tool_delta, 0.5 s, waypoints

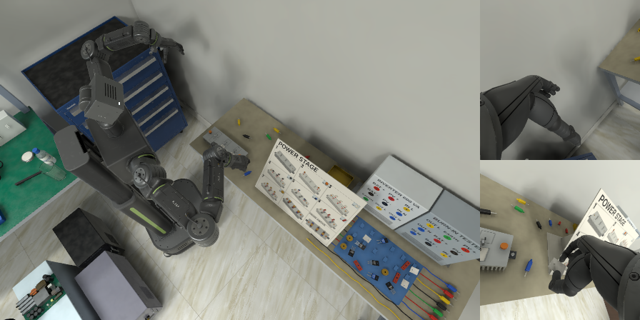R -67 1063 532, 0 100 0, 97 0 23, 10, tips 14 23 90, 15 55 92, 6 37 54, -9 35 48, -18 35 44. L -390 899 1074, 0 100 0, -83 0 -56, 81, tips 13 10 103, 18 -89 104, 3 -90 105, -11 -90 102, -24 -88 86. Base. Camera 1211, -6 88 47, 100 7 0

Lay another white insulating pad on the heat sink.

R499500500500500500490t501504498i501494498m500500500r501499501l500500500 L501500500500500500500 B499514497
